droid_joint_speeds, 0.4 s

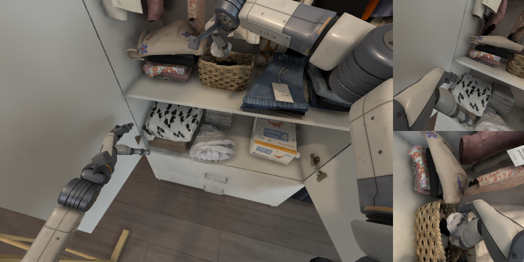R joints 110 23 -99 66 -119 60 -159, 668 -135 1014, 38 -40 -83, 89 41 21, 46, tips 14 17 124, 24 77 125, 6 78 125, -10 42 57, -22 41 52. L joints -15 34 -4 131 8 -36 82, 454 166 818, 58 -61 -53, -80 -53 -27, 96, tips 15 12 123, 21 -106 124, 4 -106 125, -13 -107 122, -28 -104 102. Torso joints 442. Camera 118 -6 1231, 65 -5 -76, -8 -100 0

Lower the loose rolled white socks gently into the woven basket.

[-0.25, -0.15, -0.06, -0.52, 0.02, -0.41, -0.47, 0.69, -0.001, -0.002, 0.001, 0.001, -0.004, -0.002, 0.000, -0.001, 0.000, 0.000, 0.000, 0.000, -0.002, 0.001, -0.001, 0.00, 0.00, 0.00, 0.00, 0.00, 0.00, 0.00, 0.00, 0.000, 0.000, 0.000, 0.000, 0.000, 0.000, 0.000, 0.000, 0.000, 0.000, 0.000, 0.000, 0.000, 0.000, 0.000, 0.000]
